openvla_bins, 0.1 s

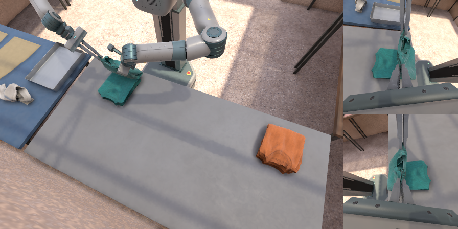R -414 -328 1021, 61 45 65, -55 83 -6, 7. L -272 -251 979, -40 0 92, 30 -95 13, 7. Base. Camera 979, -6 -40 -91

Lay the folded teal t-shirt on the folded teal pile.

126 133 129 133 129 131 12 126 132 129 131 131 124 14 128 128 128
